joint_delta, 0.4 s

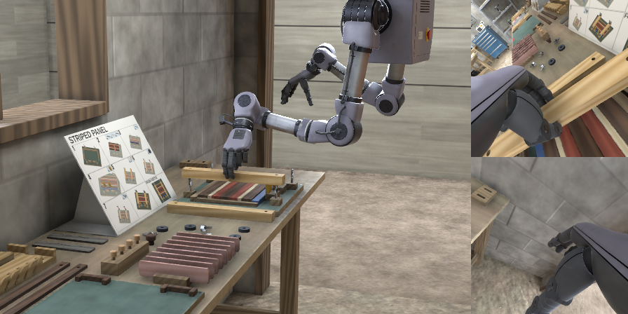R joints 6 20 122 17 -90 10, 480 -340 237, 0 0 -100, 100 0 0, 96, tips 15 -12 123, 26 105 124, 5 106 125, -16 106 122, -40 102 103. L joints 1 5 98 -33 -104 93, 377 405 106, 0 0 -100, 17 -98 0, 30, tips 15 -25 124, 23 -70 125, 5 -70 125, -12 -42 56, -28 -40 51. Torso joints 582. Base. Camera -630 2303 597, 46 -87 -20, -88 -47 1

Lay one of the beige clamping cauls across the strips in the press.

Rt500500500i500500500r500500500 L499500496500504503486t504466487i499518495m500518493r500500501l500500501 B500500500
